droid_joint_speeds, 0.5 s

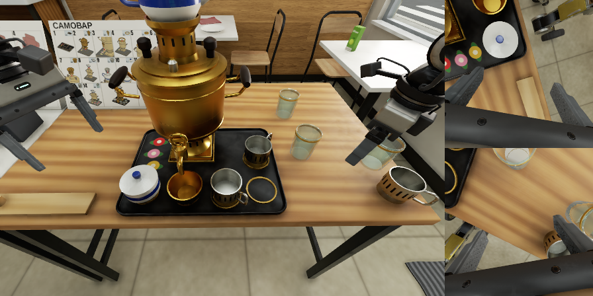R joints 115 69 -114 112 -82 80 -2, 412 -305 142, 8 8 -99, 68 -74 0, 98. L joints 93 69 -79 110 -69 100 -75, 369 276 195, -13 -22 -97, -87 49 0, 100. Torso joints 345. Base. Head 0 46. Camera 120 0 439, 69 0 -72, 0 -100 0

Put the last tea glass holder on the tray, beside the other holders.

[-0.10, 0.41, 0.00, -0.28, -0.17, 0.16, -0.72, 0.11, 0.00, 0.00, 0.00, 0.00, 0.00, 0.00, 0.00, 0.09, 0.000, 0.000, 0.000, 0.000, 0.00, 0.00]
